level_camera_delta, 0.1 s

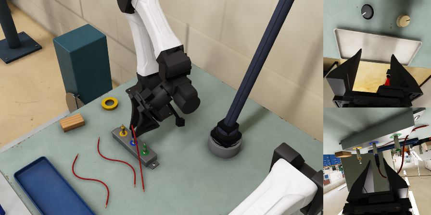R -68 753 659, -76 51 -41, 47 -2 -88, 30. L 79 716 186, 3 100 1, 65 -1 -76, 75. Camera 827, 1 71 71, 100 -1 0

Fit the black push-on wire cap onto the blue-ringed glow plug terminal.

R509494508502495501500 L500500500
